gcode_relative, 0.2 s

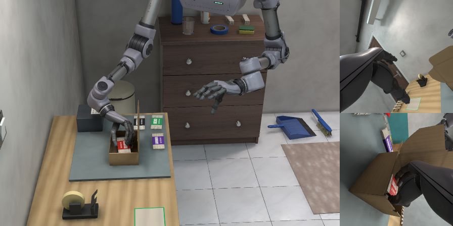R 533 -160 62, 61 35 -71, -41 91 10, 39, tips 15 18 124, 23 78 126, 5 66 125, -12 66 122, -32 67 110. L 442 162 294, 69 -39 -61, -49 36 -79, 96, tips 15 12 123, 26 -105 124, 5 -106 125, -16 -106 122, -40 -102 103. Base. Camera 1920 742 1261, -76 -37 -54, -44 90 0

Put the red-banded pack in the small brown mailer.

T1 G91 G1 X-0.4 Y0.7 Z-15.9 A0.0 B0.0 C0.0 S23.5
T1 M100 (thumb) 0.6 3.4 -1.0
T1 M100 (index) -0.1 -2.1 -0.2
T1 M100 (middle) 0.0 -0.9 0.1
